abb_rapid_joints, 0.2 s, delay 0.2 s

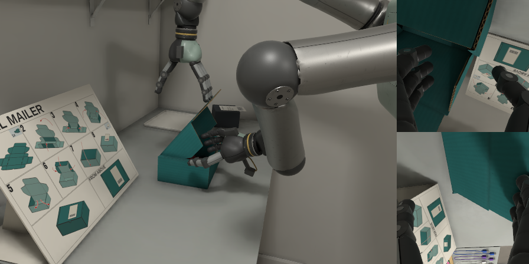R joints 115 -6 -124 54 -75 41 -32, 644 -11 1108, 0 0 -100, -100 0 0, 126, tips 0 -75 145, 23 74 147, 0 74 147, -23 74 147. L joints 83 28 -144 120 62 -64 -6, 560 55 960, 88 -28 -39, 19 95 -26, 78, tips 0 49 145, 23 -47 147, 0 -47 147, -23 -48 147. Torso joints 791. Base. Camera 357 907 1325, 23 -91 -33, -96 -27 7
T_ROB_R: MoveAbsJ [115.0,-5.6,-123.9,54.3,-74.9,40.6,-32.2], vmax, fine, tool0;
T_ROB_R: g_MoveTo 126.1;
T_ROB_R: Set_thumb [0.0,-75.5,144.9];
T_ROB_R: Set_index [23.0,74.1,146.6];
T_ROB_R: Set_middle [0.0,74.3,146.6];
T_ROB_R: Set_ring [-23.0,74.2,146.8];
T_ROB_L: MoveAbsJ [83.4,27.8,-144.1,119.5,61.7,-64.3,-6.2], vmax, fine, tool0;
T_ROB_L: g_MoveTo 78.2;
T_ROB_L: Set_thumb [0.0,48.8,145.1];
T_ROB_L: Set_index [23.0,-47.3,146.5];
T_ROB_L: Set_middle [0.0,-47.2,146.9];
T_ROB_L: Set_ring [-23.0,-47.8,146.8];
Set_torso [791.3];
Set_base [0.0,0.0,0.0];

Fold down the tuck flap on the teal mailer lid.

T_ROB_R: MoveAbsJ [115.0,-5.8,-123.9,54.1,-74.9,40.7,-32.2], vmax, fine, tool0;
T_ROB_R: Set_thumb [0.0,-75.5,145.0];
T_ROB_R: Set_middle [0.0,74.2,146.6];
T_ROB_R: Set_ring [-23.0,74.1,146.8];
T_ROB_L: MoveAbsJ [76.5,43.4,-139.3,129.1,67.2,-54.7,-23.6], vmax, fine, tool0;
T_ROB_L: g_MoveTo 78.7;
T_ROB_L: Set_thumb [0.0,49.2,145.1];
T_ROB_L: Set_index [23.0,-47.2,146.4];
T_ROB_L: Set_ring [-23.0,-47.9,146.8];
Set_base [0.0,0.1,0.0];
